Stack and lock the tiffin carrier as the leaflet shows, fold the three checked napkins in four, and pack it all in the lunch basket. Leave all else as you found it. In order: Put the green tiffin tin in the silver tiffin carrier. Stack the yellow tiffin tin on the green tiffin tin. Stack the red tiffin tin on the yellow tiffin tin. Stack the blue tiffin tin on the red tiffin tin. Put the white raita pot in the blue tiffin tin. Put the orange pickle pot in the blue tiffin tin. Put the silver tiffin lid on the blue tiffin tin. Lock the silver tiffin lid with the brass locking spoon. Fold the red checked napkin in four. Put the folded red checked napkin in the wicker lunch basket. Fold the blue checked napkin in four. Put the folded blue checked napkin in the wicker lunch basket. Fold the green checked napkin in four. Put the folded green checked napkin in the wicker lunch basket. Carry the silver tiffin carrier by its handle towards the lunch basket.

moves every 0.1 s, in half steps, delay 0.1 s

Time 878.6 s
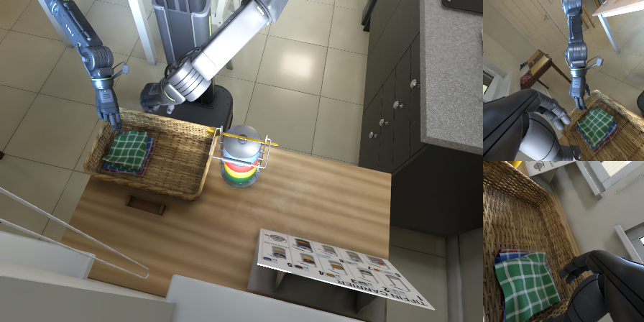C565 R404732396484597484536491407056t512505604i520573605m505574605r492534555l482533550e360668482 L455678371497600501595504468029t513482605i520440606m506440605r492466555l482467550e525604408

R492456504
R495474503
hold
hold
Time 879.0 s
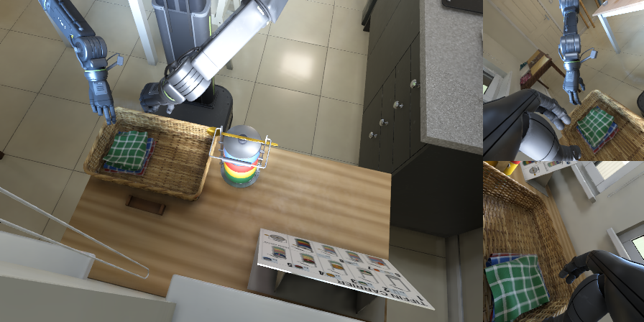C565 R403724396484597484536491407056t512505604i520573605m505574605r492534555l482533550e356666482 L455678371497600501595504468029t513482605i520440606m506440605r492466555l482467550e525604408

hold
hold
R500498503 L492496501498498506500
L471488494496492520500
L446474480492480538500
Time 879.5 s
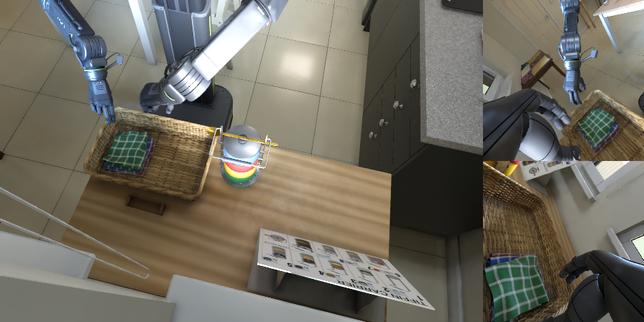C565 R403724396484597484536491407056t512505604i520573605m505574605r492534555l482533550e355666482 L454677371495600501595505469029t513482605i520440606m506440605r492466555l482467550e525604408

L428454458488466558500e514534512
L427432431481446573500e523544519
L451418396477424577500e531552526
L499414368476402572500e540560536
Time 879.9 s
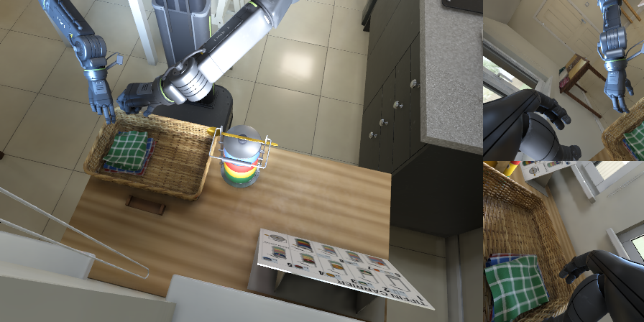C565 R403724396484597484536491407056t512505604i520573605m505574605r492534555l482533550e355666482 L441669362463592488592536488029t513482605i520440606m506440605r492466555l482467550e527609410

L562430349484384557500e545562543
L629464350499372536500e547562550
L683508377517370514500e549560557
L712552425541380495500e549552560
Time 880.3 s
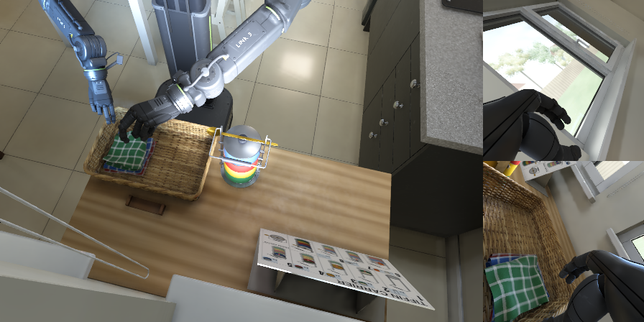C565 R403724396484597484536491407056t512505604i520573605m505574605r492534555l482533550e355666482 L452657335457576452566563541029t513482605i520440606m506440605r492466555l482467550e534618416

L715578480558398484500e546544560
L694590530571420478500e542534556
L660586567573444478500e535524548
L621570583571466481500e529514540
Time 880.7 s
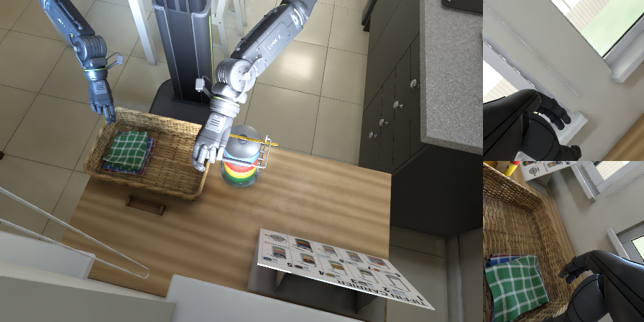C565 R403724396484597484536491407056t512505604i520573605m505574605r492534555l482533550e355666482 L489671332490593466532536588029t513482605i520440606m506440605r492466555l482467550e543625427

L585548582558482487500e521508528
L552528565543492492500e513504519
L528514542525496495500
L510506519513498498500
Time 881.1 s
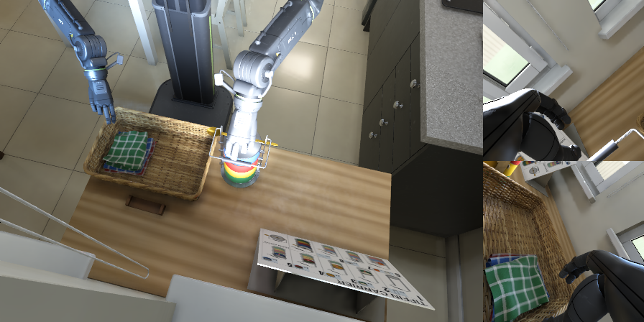C565 R403724396484597484536491407056t512505604i520573605m505574605r492534555l482533550e355666482 L503679345499600497522504597029t513482605i520440606m506440605r492466555l482467550e548627433

hold
hold
hold
L499504504i500499500m500499500
L500512503t500501500i500498500m500498500
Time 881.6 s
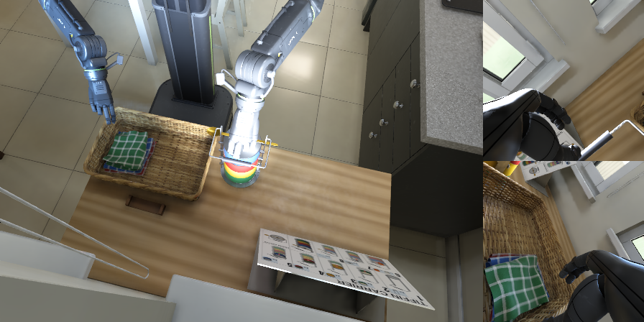C565 R403724396484597484536491407056t512505604i520573605m505574605r492534555l482533550e356666482 L504680346500600500522500598029t513482605i520440606m506440605r492466555l482467550e548627434

L500524503
L500534500t500502500i500498500m500498500
L501540498t500502500
L501542498t500502500i500498500m500499500
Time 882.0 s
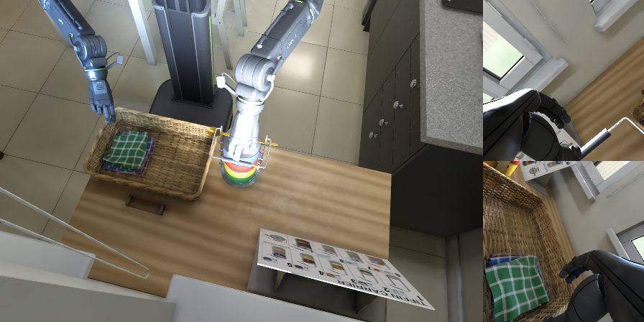C565 R403724396484597484536491407056t512505604i520573605m505574605r492534555l482533550e356666482 L504685346500600500522500598033t513483605i520438606m506437605r492466555l482467550e546629434

L501540498t500502500m500499500
L500540500t500502500m500498500
L502534501i500499500
L502526501
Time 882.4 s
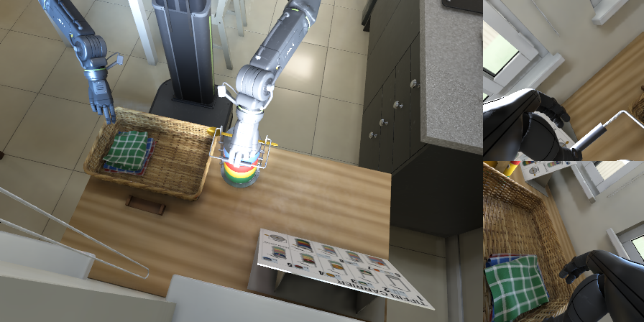C565 R403724396484597484536491407056t512505604i520573605m505574605r492534555l482533550e356666482 L505691346500600500522500598036t512485605i520436606m506436606r492466555l482467550e545631433

hold
hold
hold
hold
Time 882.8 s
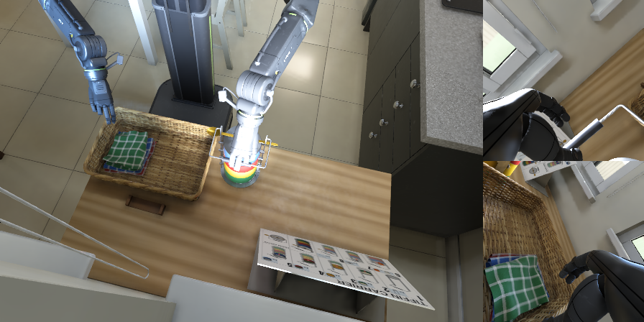C565 R403724396484597484536491407056t512505604i520573605m505574605r492534555l482533550e356666482 L505695345500600500522500598038t512486605i520435606m506435606r492466555l482467550e544633433

L497504503
L499510502m500501500
L499518502
L499522502i500501500
L497526503t500499500
